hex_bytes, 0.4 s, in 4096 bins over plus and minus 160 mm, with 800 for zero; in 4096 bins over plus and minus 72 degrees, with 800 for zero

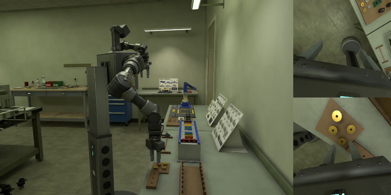R 39 542 1211, 0 100 1, 66 0 -75, 39. L -22 127 2283, 0 100 0, 54 0 -84, 110. Base. Camera 605, 0 15 99, 100 2 0

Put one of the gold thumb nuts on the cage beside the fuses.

8077F482F800800800A43800800800800800800000800800800
